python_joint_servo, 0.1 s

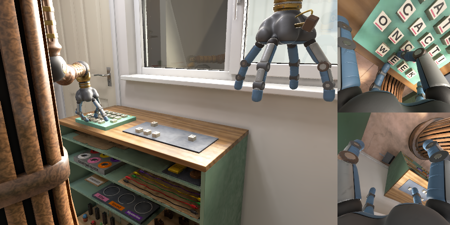R joints 87 87 -121 132 66 -70 -40, 416 -417 320, 0 0 -100, 0 100 0, 195, tips 0 -110 179, 109 0 179, 0 109 179, -109 0 179. L joints 17 -2 35 92 5 -86 138, 375 601 43, 10 2 -99, 98 18 10, 38, tips 0 27 179, 138 0 165, 0 -30 179, -136 0 165. Torso joints 621. Base. Camera -180 -648 419, 66 70 -26, 73 -69 -1
right.servo_j([1.518, 1.514, -2.111, 2.298, 1.151, -1.217, -0.699])
right.gripper.move(0.195)
right.move_thumb(0.000, -0.110, 0.179)
right.move_index(0.109, 0.000, 0.179)
right.move_middle(0.000, 0.109, 0.179)
right.move_ring(-0.109, 0.000, 0.179)
left.servo_j([0.299, -0.033, 0.612, 1.610, 0.089, -1.504, 2.416])
left.gripper.move(0.038)
left.move_thumb(0.000, 0.027, 0.179)
left.move_index(0.138, 0.000, 0.165)
left.move_middle(0.000, -0.030, 0.179)
left.move_ring(-0.136, 0.000, 0.165)
torso.move(0.621)
base.move(0.000, 0.000, 0.000)

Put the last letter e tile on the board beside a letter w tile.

left.servo_j([0.299, -0.029, 0.611, 1.609, 0.084, -1.509, 2.416])
left.gripper.move(0.042)
left.move_thumb(0.000, 0.029, 0.179)
left.move_middle(0.000, -0.032, 0.179)
left.move_ring(-0.137, 0.000, 0.165)
